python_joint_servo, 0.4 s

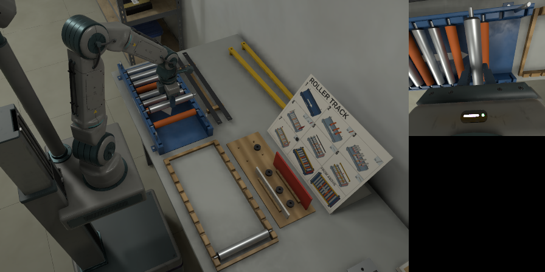R joints -44 11 -19 127 5 42 21, 390 166 923, 0 0 -100, 2 -100 1, 27. Torso joints 463. Base. Camera 110 -785 1967, 25 56 -79, 91 -41 0
arm.servo_j([-0.772, 0.191, -0.333, 2.222, 0.084, 0.740, 0.367])
arm.gripper.move(0.027)
torso.move(0.463)
base.move(0.000, 0.000, 0.000)

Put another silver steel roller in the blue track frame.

arm.servo_j([-0.761, 0.317, -0.283, 2.243, 0.153, 0.596, 0.349])
arm.gripper.move(0.014)
base.move(0.000, 0.000, -0.001)
